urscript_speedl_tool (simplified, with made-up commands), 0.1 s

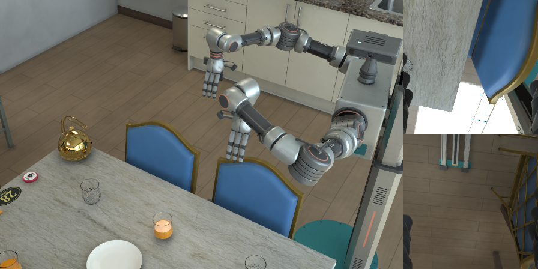R 81 1178 1909, 0 100 0, -37 0 -93, 126, tips 0 -75 145, 23 74 147, 0 74 147, -23 74 147. L 163 1128 1420, 0 100 0, 37 0 93, 126, tips 0 76 145, 23 -74 147, 0 -74 147, -23 -74 147. Base. Camera 1490, 1 61 80, 100 -2 0

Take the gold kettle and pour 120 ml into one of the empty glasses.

right: speedl(in_tool([0.000, 0.000, 0.000, 0.00, 0.00, 0.00]), a=5)
right: rq_move(0)
right: set_thumb([0.000, 0.000, 0.000])
right: set_index([0.000, 0.000, 0.000])
right: set_middle([0.000, 0.000, 0.000])
right: set_ring([0.000, 0.000, 0.000])
left: speedl(in_tool([0.000, 0.000, 0.000, 0.00, 0.00, 0.00]), a=5)
left: rq_move(0)
left: set_thumb([0.000, 0.000, 0.000])
left: set_index([0.000, 0.000, 0.000])
left: set_middle([0.000, 0.000, 0.000])
left: set_ring([0.000, 0.000, 0.000])
set_base([0.259, -0.051, 0.40])
